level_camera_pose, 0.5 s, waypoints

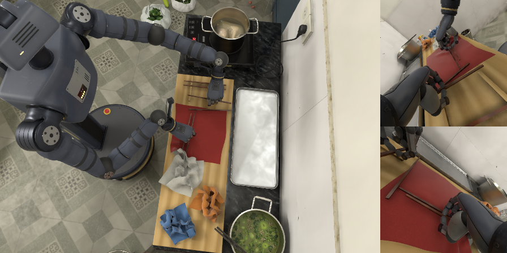R -4 1240 357, 8 100 -2, 96 -8 -28, 0, tips 17 36 106, 19 53 108, 7 44 64, -10 41 58, -22 41 52. L 112 1215 527, -1 100 -8, 14 8 99, 0, tips 18 -37 106, 19 -53 108, 7 -44 64, -10 -42 58, -22 -41 52. Base. Camera 2007, 1 95 31, 100 -1 0
R499810339508600498596492472000t500500500i500500500m500500500r500500500l500500500 L528804382499600492514508599000t500500500i500500500m500500500r500500500l500500500 B500500500

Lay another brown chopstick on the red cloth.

R500810341508600498596492472000t501502499i500496498l501499500 Lt501497498i501503498l501500501
